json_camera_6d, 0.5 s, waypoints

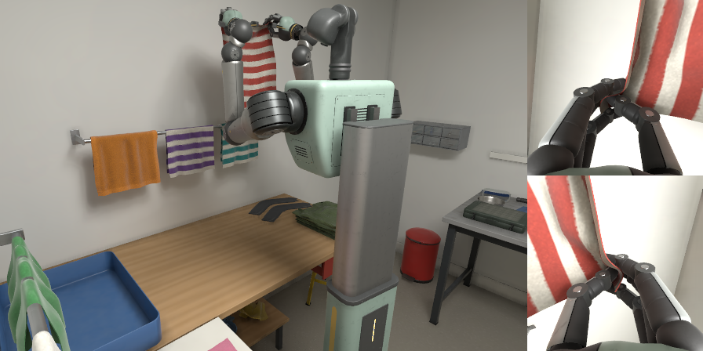R 26 -656 1368, -65 -50 58, 21 -84 -49, 0, tips 0 -5 144, 23 -8 142, 0 9 149, -23 -12 139. L -147 -626 1266, -31 -57 77, -11 82 56, 0, tips 0 -3 141, 23 7 142, 0 -13 151, -23 11 139. Base. Camera 1550, 1 -95 -30
{"right": {"position": [0.026, -0.656, 1.368], "rotation": [-0.731, 0.197, -0.653, 0.212, -0.844, -0.493], "gripper": 0.000, "thumb": [0.000, -0.005, 0.144], "index": [0.023, -0.008, 0.142], "middle": [0.000, 0.009, 0.149], "ring": [-0.023, -0.012, 0.139]}, "left": {"position": [-0.147, -0.626, 1.266], "rotation": [0.946, -0.091, 0.310, -0.106, 0.819, 0.564], "gripper": 0.000, "thumb": [0.000, -0.003, 0.141], "index": [0.023, 0.007, 0.142], "middle": [0.000, -0.013, 0.151], "ring": [-0.023, 0.011, 0.139]}, "base": [0.000, 0.000, 0.000]}

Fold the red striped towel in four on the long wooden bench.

{"right": {"position": [0.029, -0.657, 1.371], "rotation": [-0.732, 0.199, -0.652, 0.211, -0.843, -0.494], "gripper": 0.000, "thumb": [0.000, 0.022, 0.127], "index": [0.023, -0.015, 0.139], "middle": [0.000, -0.015, 0.138], "ring": [-0.023, -0.013, 0.139]}, "left": {"position": [-0.144, -0.627, 1.268], "rotation": [0.947, -0.089, 0.310, -0.107, 0.819, 0.564], "gripper": 0.001, "thumb": [0.000, -0.021, 0.127], "index": [0.023, 0.013, 0.139], "middle": [0.000, 0.015, 0.138], "ring": [-0.023, 0.012, 0.139]}, "base": [0.000, -0.001, 0.000]}
